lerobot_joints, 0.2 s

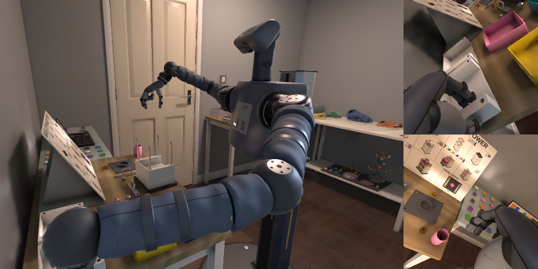R joints 68 99 -45 117 96 -73 12, 421 -430 268, 0 0 -100, 99 17 0, 59, tips 15 10 124, 24 84 125, 6 84 125, -10 40 66, -21 39 60. L joints 68 49 -66 51 119 -74 -78, 626 355 48, 5 -13 -99, -34 93 -14, 13, tips 15 -33 124, 24 -60 125, 6 -60 125, -10 -42 57, -22 -41 52. Torso joints 630. Base. Camera 517 763 437, -29 -92 -26, -96 29 3
{"right_j1.pos": 68.4, "right_j2.pos": 98.8, "right_j3.pos": -45.3, "right_j4.pos": 117.1, "right_j5.pos": 96.3, "right_j6.pos": -72.6, "right_j7.pos": 12.1, "right_grip.pos": 62, "right_thumb_x.pos": 14.9, "right_thumb_y.pos": 9.6, "right_thumb_z.pos": 124.4, "right_index_x.pos": 23.6, "right_index_y.pos": 84.0, "right_index_z.pos": 125.3, "right_middle_x.pos": 6.3, "right_middle_y.pos": 84.1, "right_middle_z.pos": 125.4, "right_ring_x.pos": -9.9, "right_ring_y.pos": 40.4, "right_ring_z.pos": 65.9, "right_little_x.pos": -21.4, "right_little_y.pos": 39.1, "right_little_z.pos": 60.0, "left_j1.pos": 68.2, "left_j2.pos": 49.0, "left_j3.pos": -66.4, "left_j4.pos": 51.3, "left_j5.pos": 118.5, "left_j6.pos": -73.7, "left_j7.pos": -78.4, "left_grip.pos": 13, "left_thumb_x.pos": 14.9, "left_thumb_y.pos": -32.7, "left_thumb_z.pos": 124.0, "left_index_x.pos": 23.5, "left_index_y.pos": -60.2, "left_index_z.pos": 125.3, "left_middle_x.pos": 6.0, "left_middle_y.pos": -60.3, "left_middle_z.pos": 125.4, "left_ring_x.pos": -10.0, "left_ring_y.pos": -41.5, "left_ring_z.pos": 57.1, "left_little_x.pos": -21.8, "left_little_y.pos": -41.3, "left_little_z.pos": 51.9, "t1.pos": 630.2, "forward.pos": 0.0, "left.pos": 0.0, "turn_left.pos": 0.0}

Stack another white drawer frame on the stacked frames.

{"right_j1.pos": 68.4, "right_j2.pos": 98.9, "right_j3.pos": -45.3, "right_j4.pos": 117.1, "right_j5.pos": 96.3, "right_j6.pos": -72.6, "right_j7.pos": 12.1, "right_grip.pos": 62, "right_thumb_x.pos": 15.1, "right_thumb_y.pos": 9.6, "right_thumb_z.pos": 124.4, "right_index_x.pos": 23.5, "right_index_y.pos": 84.2, "right_index_z.pos": 125.3, "right_middle_x.pos": 6.2, "right_middle_y.pos": 84.2, "right_middle_z.pos": 125.4, "right_ring_x.pos": -9.9, "right_ring_y.pos": 40.4, "right_ring_z.pos": 65.7, "right_little_x.pos": -21.1, "right_little_y.pos": 39.1, "right_little_z.pos": 60.1, "left_j1.pos": 70.1, "left_j2.pos": 52.4, "left_j3.pos": -66.9, "left_j4.pos": 60.0, "left_j5.pos": 118.1, "left_j6.pos": -72.6, "left_j7.pos": -71.6, "left_grip.pos": 0, "left_thumb_x.pos": 17.8, "left_thumb_y.pos": -54.9, "left_thumb_z.pos": 115.4, "left_index_x.pos": 21.7, "left_index_y.pos": -48.9, "left_index_z.pos": 121.3, "left_middle_x.pos": 5.5, "left_middle_y.pos": -49.1, "left_middle_z.pos": 120.3, "left_ring_x.pos": -10.0, "left_ring_y.pos": -42.3, "left_ring_z.pos": 55.7, "left_little_x.pos": -21.4, "left_little_y.pos": -41.1, "left_little_z.pos": 52.1, "t1.pos": 630.1, "forward.pos": 0.1, "left.pos": 0.0, "turn_left.pos": 0.0}
